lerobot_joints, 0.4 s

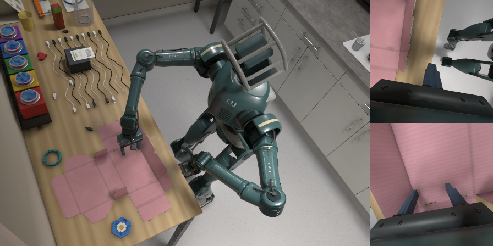R joints 88 20 -108 78 -81 64 -38, 514 -51 17, -1 17 -99, 100 6 0, 69. L joints 114 60 -124 133 -82 54 -23, 332 158 106, 2 -34 -94, -100 -2 -1, 0. Torso joints 415. Base. Camera 801 602 1415, -36 -42 -83, -89 43 17
{"right_j1.pos": 88.5, "right_j2.pos": 19.8, "right_j3.pos": -108.3, "right_j4.pos": 77.8, "right_j5.pos": -81.0, "right_j6.pos": 63.6, "right_j7.pos": -38.1, "right_grip.pos": 63, "left_j1.pos": 114.3, "left_j2.pos": 60.0, "left_j3.pos": -123.8, "left_j4.pos": 132.7, "left_j5.pos": -82.0, "left_j6.pos": 54.2, "left_j7.pos": -23.2, "left_grip.pos": 0, "t1.pos": 415.3, "forward.pos": 0.0, "left.pos": 0.0, "turn_left.pos": 0.0}

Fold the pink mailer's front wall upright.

{"right_j1.pos": 90.3, "right_j2.pos": 23.9, "right_j3.pos": -110.0, "right_j4.pos": 87.8, "right_j5.pos": -83.0, "right_j6.pos": 62.3, "right_j7.pos": -29.3, "right_grip.pos": 64, "left_j1.pos": 114.1, "left_j2.pos": 34.1, "left_j3.pos": -119.3, "left_j4.pos": 133.2, "left_j5.pos": -96.3, "left_j6.pos": 56.2, "left_j7.pos": 9.5, "left_grip.pos": 0, "t1.pos": 414.8, "forward.pos": -0.1, "left.pos": 0.0, "turn_left.pos": 0.0}
